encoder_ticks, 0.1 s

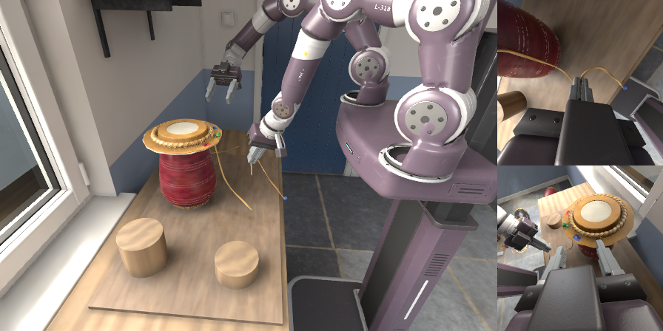R joints 26 33 36 65 -123 -78 46, 518 -206 323, 17 84 -52, 98 -20 0, 60. L joints -40 13 58 90 22 -8 -58, 394 -71 178, 38 -25 -89, -90 -30 -31, 3. Torso joints 803. Base. Camera 358 675 616, 5 -85 -53, -100 -8 2
2341,2426,2452,2791,654,1164,2566,60,1597,2196,2704,3071,2302,1953,1388,3,803,0,0,2048

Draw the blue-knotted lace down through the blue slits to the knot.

2340,2421,2473,2774,654,1164,2567,60,1563,2193,2689,3108,2372,1813,1464,0,806,0,0,2048
